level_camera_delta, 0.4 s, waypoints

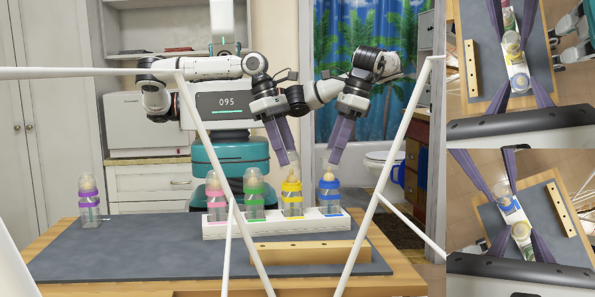R 158 231 1059, 29 94 -18, -54 0 -84, 49. L 270 233 1060, -34 94 2, 4 0 100, 50. Base. Camera 1285, -1 18 98, 100 5 0

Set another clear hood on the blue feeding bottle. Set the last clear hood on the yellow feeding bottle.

R502532498499500500499 L497532501500501500499
